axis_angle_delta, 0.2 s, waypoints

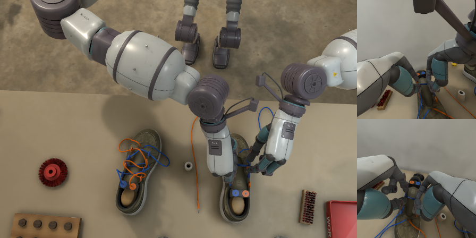R 840 126 121, 1 39 -92, 100 -5 -1, 0, tips 24 49 133, 28 66 136, 9 56 78. L 832 173 153, 40 -33 -85, -92 -15 -37, 3, tips 22 -42 153, 24 -75 155, 9 -55 93. Base. Camera 980 5 1023, -27 -6 -96, -16 99 -1

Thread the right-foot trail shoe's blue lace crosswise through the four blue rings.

right position: 0.0 0.0 0.0; thumb: 0.1 0.5 -0.3; index: 0.1 -0.5 -0.3; middle: 0.0 0.0 0.1
left position: 0.1 -0.5 -0.4; rotation: 0.70 0.12 -0.71 0.4; index: 0.0 0.0 0.0; middle: -0.1 0.0 0.0
base: 0.0 0.0 0.0
